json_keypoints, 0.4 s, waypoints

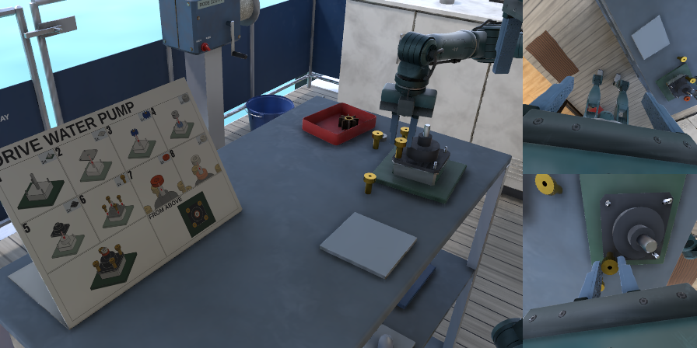R 452 -326 963, 1 0 -100, -90 44 0, 26. L 473 89 1267, 0 0 -100, 0 -100 0, 110. Base. Camera 860 672 1510, -8 -85 -53, -100 9 1
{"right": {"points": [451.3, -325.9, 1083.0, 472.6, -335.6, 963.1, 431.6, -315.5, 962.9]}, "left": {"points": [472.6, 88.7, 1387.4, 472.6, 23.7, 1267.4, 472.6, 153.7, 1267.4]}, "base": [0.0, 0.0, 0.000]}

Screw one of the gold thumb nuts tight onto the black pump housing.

{"right": {"points": [450.7, -325.2, 1083.0, 480.1, -325.1, 963.2, 422.5, -323.9, 962.9]}, "left": {"points": [472.3, 89.1, 1387.5, 472.3, 24.1, 1267.5, 472.3, 154.1, 1267.5]}, "base": [0.0, 0.1, 0.000]}
